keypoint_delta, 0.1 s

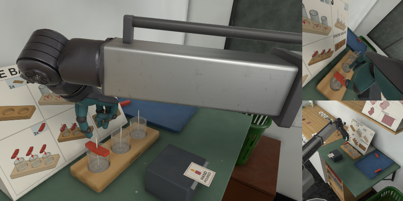R -124 287 427, 0 100 0, 46 0 89, 34, tips 14 23 122, 24 71 123, 7 72 123, -8 30 74, -18 31 64. Camera 426, 2 43 90, 100 -5 0

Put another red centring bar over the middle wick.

R501473527504500494496500508t500500499i500501500m500500500r500501502l500502506
